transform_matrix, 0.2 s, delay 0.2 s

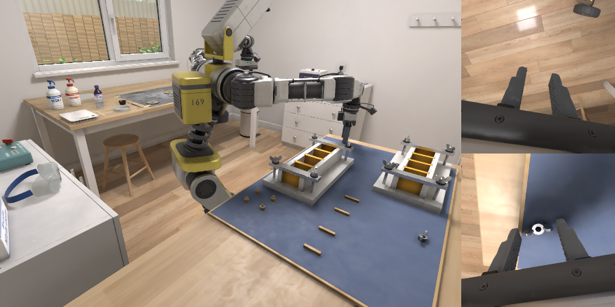R 572 -164 33, 0 0 -100, -66 -75 0, 50. L 330 350 200, 0 0 -100, -100 2 0, 32. Base. Camera -309 -953 452, 35 83 -42, 92 -39 1
right matrix: 0.754 -0.657 0.000 0.572 -0.657 -0.754 -0.005 -0.164 0.003 0.004 -1.000 0.033; gripper: 0.050
left matrix: -0.019 -1.000 0.000 0.330 -1.000 0.019 0.002 0.350 -0.002 0.000 -1.000 0.200; gripper: 0.032
base: 0.000 0.000 0.000

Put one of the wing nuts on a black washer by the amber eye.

right matrix: 0.757 -0.653 0.001 0.572 -0.653 -0.757 0.000 -0.164 0.001 -0.001 -1.000 0.026
